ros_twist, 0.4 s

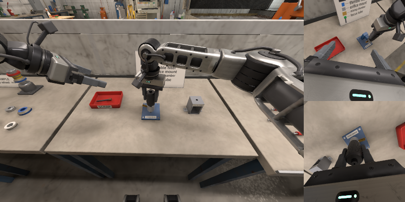R 465 5 130, 0 0 -100, 29 96 0, 42. L 439 206 258, 53 -51 -67, -69 -72 0, 110. Base. Head 0 45. Camera 122 0 453, 71 0 -71, 0 -100 0

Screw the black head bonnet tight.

right_twist: {linear: {x: 0.000, y: -0.001, z: -0.001}, angular: {x: 0.00, y: 0.00, z: -2.26}}
right_gripper: {position: 0.001}
left_twist: {linear: {x: 0.000, y: 0.000, z: 0.000}, angular: {x: 0.00, y: 0.00, z: 0.00}}
left_gripper: {position: 0.110}
cmd_vel: {linear: {x: 0.000, y: 0.000}, angular: {z: 0.000}}
head: {pan: 0.00, tilt: 0.00}
